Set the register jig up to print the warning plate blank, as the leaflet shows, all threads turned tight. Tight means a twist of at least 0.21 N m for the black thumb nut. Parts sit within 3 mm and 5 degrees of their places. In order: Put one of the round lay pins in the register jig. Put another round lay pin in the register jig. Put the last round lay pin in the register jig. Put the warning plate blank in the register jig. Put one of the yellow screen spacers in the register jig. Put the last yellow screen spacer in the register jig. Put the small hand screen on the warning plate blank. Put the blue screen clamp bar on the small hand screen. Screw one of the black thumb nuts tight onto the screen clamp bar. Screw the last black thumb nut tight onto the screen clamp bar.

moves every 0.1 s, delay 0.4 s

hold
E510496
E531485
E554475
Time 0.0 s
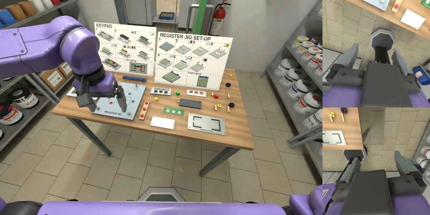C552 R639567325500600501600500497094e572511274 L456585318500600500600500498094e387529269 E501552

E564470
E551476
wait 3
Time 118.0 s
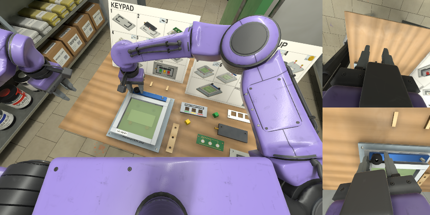C563 R470629338500600500600500503042e543545307 L406611322500600500531500595036e365569250 E500564

R500500500500425500500e508526507
R500500500501425500500
R500500500501425500500e506524505
R500500500501426500500
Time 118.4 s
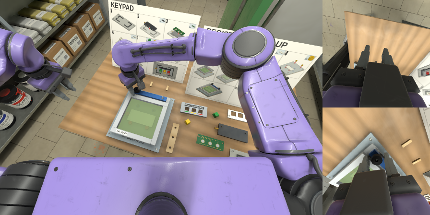C563 R470629338500600500567500574042e547552310 L406611322500600500531500595036e365569250 E500564

R500500500500426500500e504524503
R500500500500426500500
R500500500500425500500e503525502
R500500500500425500500
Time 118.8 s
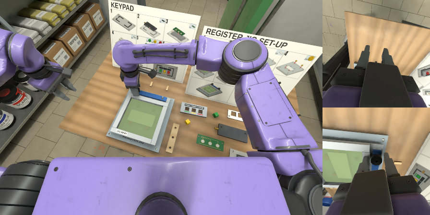C563 R470629338499600500493500600042e549559312 L406611322500600500531500595036e365569250 E500564

R501500500500425500500e502525500
R501500500501426500500
R500501500500426500500e499521499
R500500500501425500500e500522498
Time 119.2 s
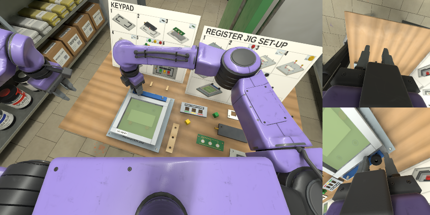C563 R470629338499600500423500564042e550566313 L406611322500600500531500595036e365569250 E500564

R500500500500429500500
R500500500500447500500
hold
hold
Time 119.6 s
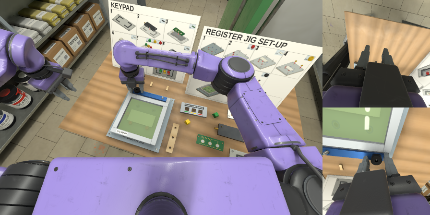C563 R470629338500600499401500490042e551573313 L406611322500600500531500595036e365569250 E500564

hold
hold
hold
R501500500500500500492
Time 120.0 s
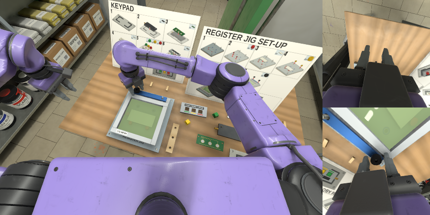C563 R470629338500600499421500439042e550578312 L406612322500600500531500595036e365569250 E500564

hold
hold
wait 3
R500499500500500500492
hold
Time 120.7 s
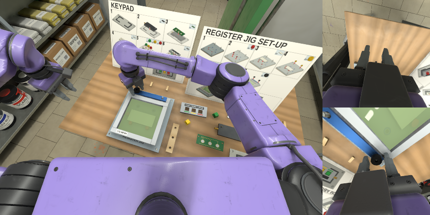C563 R470629338500600499422500438042e550579312 L406612322500600500531500595036e365569250 E500564

R500499500500500500492
hold
R500499500500504500500
R500500499500523500500e500495501
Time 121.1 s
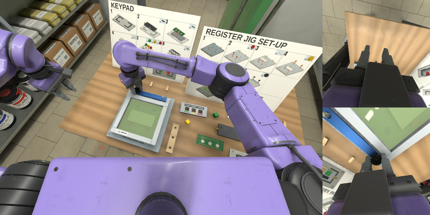C563 R470629338500600499422500438029e550579312 L406612322500600500531500595036e365569250 E500564

R500500499500545500500e502491501
R500500499500563500500
R500500499501571500500e500481502
R500500499500574500500
R500500499500575500500e500480501
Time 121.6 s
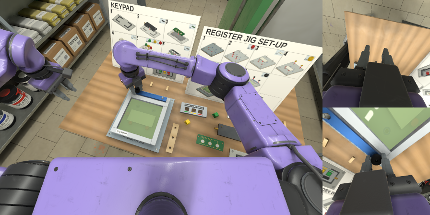C563 R470629338500600499419500442028e550578312 L406612322500600500531500595036e365569250 E500564

R500500499500576500500
R500500499500576500500e499479499
R499500499500576500500
R499500499500576500500e497481498
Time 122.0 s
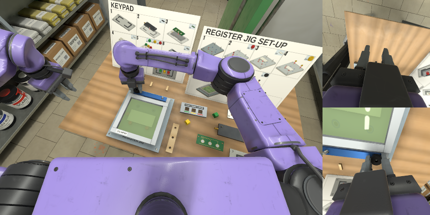C563 R470629338500600500400500508028e551573313 L406611322500600500531500595036e365569250 E500564

R499500499500576500500
R499500499500576500500
R499500499500575500500e494478496
R499500499500575500500
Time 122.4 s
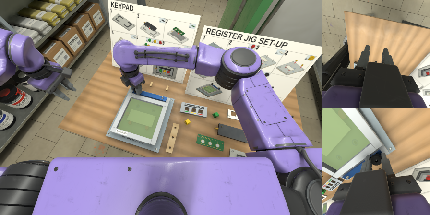C563 R470629338500600500438500578028e550565313 L406611322500600500531500595036e365568250 E500564

R499500499500575500500e493478494
R499500499500576500500
R499500499500576500500e491478492
R499500499500576500500
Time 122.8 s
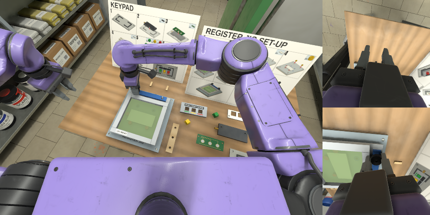C563 R470629338500600500514500599028e548558312 L406611322500600500531500595036e365569250 E500564

R500500499500576500500e489479491
R499500499500576500500
R499500499500576500500e487478488
R499500499500573500500
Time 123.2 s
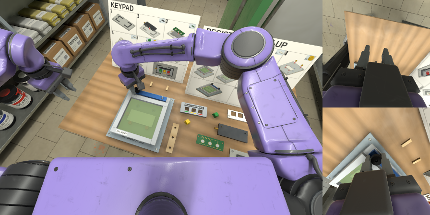C563 R470629338500600500582500558028e546551310 L406611322500600500531500595036e365569250 E500564

R499500499500554500500
R500500500501533500500
hold
hold
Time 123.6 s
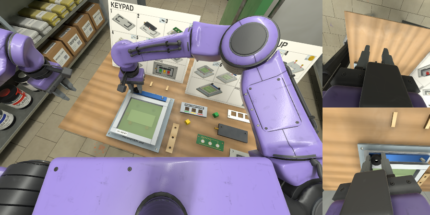C563 R470629338500600500598500481027e542544307 L406611322500600500531500595036e365569250 E500564

hold
hold
R500499500500500500517
hold
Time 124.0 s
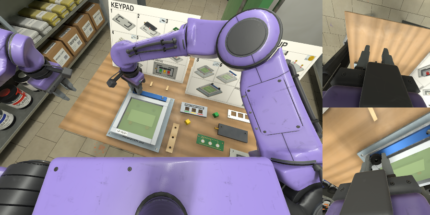C563 R470629338500600500579500439029e539540304 L406611322500600500531500595036e365569250 E500564

hold
hold
R501498500
R502486499e506495500
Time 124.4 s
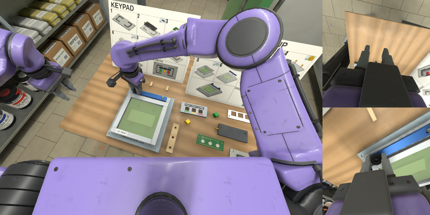C563 R470629338500600500579500438043e539540304 L406611322500600500531500595036e365569250 E500564

R507474498500498500500
R521469495500491500500
R538472491500484500500
R551481487500478500500e554480499
R559488485499476500500e561485499
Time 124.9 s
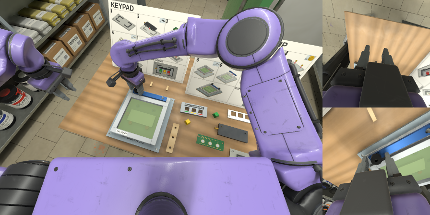C563 R470628338500600500579500438046e539540304 L406611322500600500531500595036e365569250 E500564

R561494484499474499500e563491497
R562496484499474499500e563494494
R562497484500474499500e563497491
R562497484500474499500e563500488
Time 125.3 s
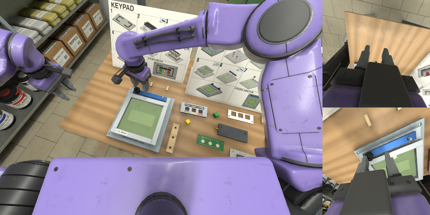C563 R479620336500600501586500449046e550533303 L406611322500600500531500595036e365569250 E500564

R562498484499474499500e563503485
R562498484499473499500e563507481
R562498484499474499500e563510477
R562497484500474499500e562513473
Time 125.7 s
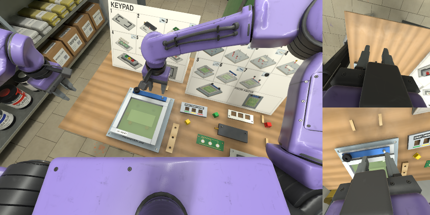C563 R498618330500600501597500474046e570530301 L406611322500600500531500595036e365569250 E500564

R562497484500474499500e561516468
R562498484499474499500e560520464
R563498484499473499500e557524460
R563498484499473499500e555528455
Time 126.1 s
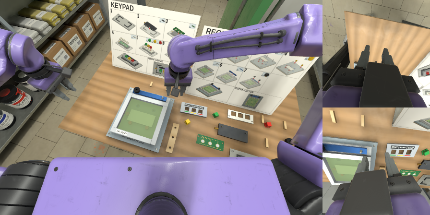C563 R517617325500600501600500502046e589532296 L406611322500600500531500595036e365569250 E500564

R562498484499473499500e552532451
R562498483500474499500e547537447
R562498483499474499500e542543445
R562498483499474499500
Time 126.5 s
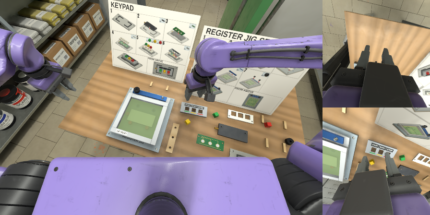C563 R536616321499600501596500529046e608537285 L406611322500600500531500595036e365569250 E500564

R562498484499474498500
R562498484499474498500
R562498484500474498500
R562498483499474499500
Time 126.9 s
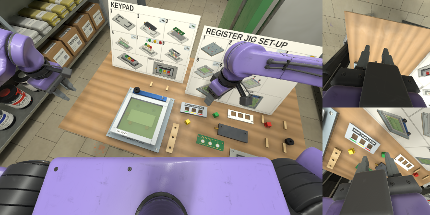C563 R555615315499600501583500555046e624548269 L406611322500600500531500595036e365569250 E500564

R562498483499474499500
R563498483499474499500
R563498484499473499500
R563498483499473498500
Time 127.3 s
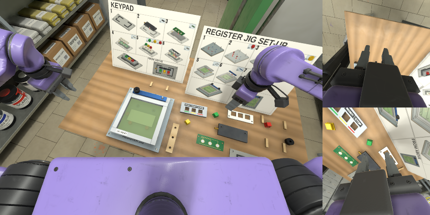C563 R573614310499600501565500576046e632565250 L406611322500600500531500595036e365569250 E500564

R562498483499474498500e490523464
R561499483499474498500e491512468
R554504485499478499500e492507472
R545509488499481499500e493505478
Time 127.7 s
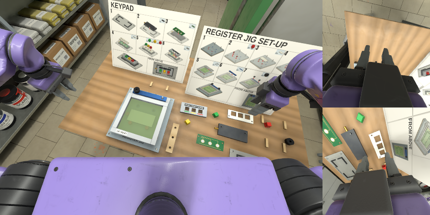C563 R592613305499600501541500591046e631583234 L406611322500600500531500595036e365569250 E500564

R530510492
hold
hold
hold
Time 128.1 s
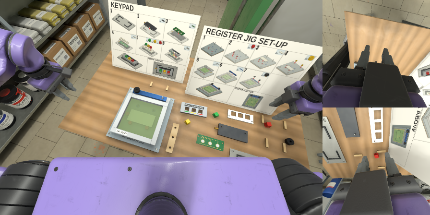C563 R611612300499600501515499599046e628589224 L406611322500600500531500595036e365569250 E500564

hold
R500500500500499500500
hold
hold
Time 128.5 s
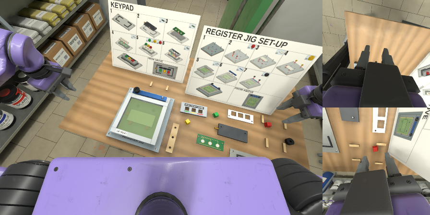C563 R618615298500600500505500600046e627591220 L406611322500600500531500595036e365569250 E500564

R500500500500500500500
B499500499
B490500490
B475501475
R501499496 B460501461
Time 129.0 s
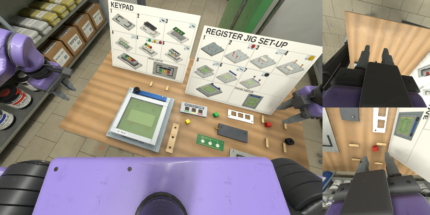C563 R618615298500600500504500600046e627591220 L406611322500600500531500595036e365569250 E500564

L502497494 B452502456
B454501458
L500500500 B465501467
B482500484
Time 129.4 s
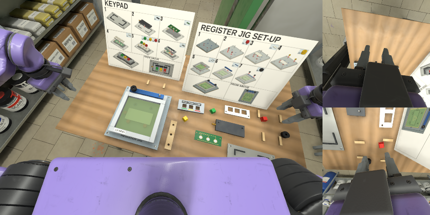C564 R618615297500600499504501600046e627590222 L406612322500600499531501595036e365568248 E500564

R498501507 L498503506
hold
R500501503
hold
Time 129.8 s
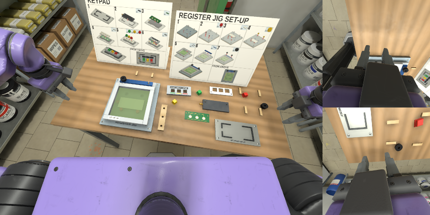C563 R618615299500600501504499600046e626591224 L406610323500600501531499595036e364568253 E500564

hold
hold
hold
hold
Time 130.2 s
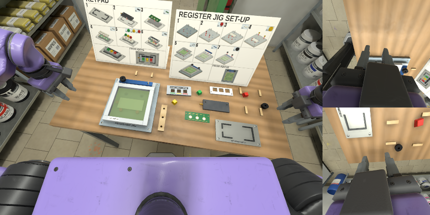C563 R618615298500600500504500600046e627591220 L406611322500600500531500595036e365568249 E500564

hold
hold
hold
hold
